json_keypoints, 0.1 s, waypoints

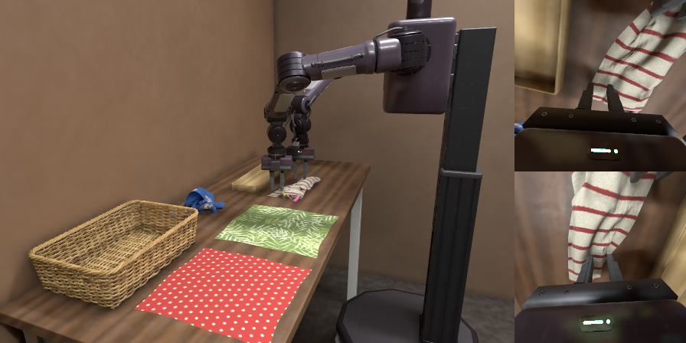R 446 -55 36, -1 1 -100, 98 19 0, 25. L 495 79 26, 0 -1 -100, -98 -19 0, 24. Base. Camera 28 1334 489, 38 -88 -29, -92 -39 -3
{"right": {"points": [446.4, -56.3, 156.2, 423.8, -59.6, 36.2, 467.8, -51.2, 36.1]}, "left": {"points": [495.3, 80.1, 146.2, 473.8, 74.8, 26.3, 517.2, 83.2, 26.2]}, "base": [0.0, 0.0, 0.000]}

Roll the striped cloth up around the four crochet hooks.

{"right": {"points": [448.2, -53.8, 141.8, 425.6, -58.2, 22.0, 469.4, -49.0, 21.7]}, "left": {"points": [495.0, 79.8, 137.5, 473.3, 74.9, 17.6, 516.6, 83.9, 17.5]}, "base": [0.4, -0.3, 0.000]}
